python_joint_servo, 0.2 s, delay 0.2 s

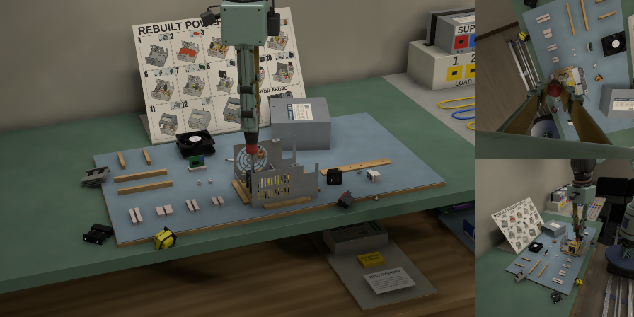R joints -41 50 58 1 72 2, 771 649 212, -1 1 -100, 63 -78 -2, 30. Torso joints 67. Base. Camera -223 1558 816, 67 -59 -46, -67 -74 -3
arm.servo_j([-0.714, 0.875, 1.021, 0.017, 1.253, 0.026])
arm.gripper.move(0.030)
torso.move(0.067)
base.move(0.000, 0.000, 0.000)

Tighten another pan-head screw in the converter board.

arm.servo_j([-0.713, 0.864, 1.048, 0.016, 1.221, 0.696])
arm.gripper.move(0.021)
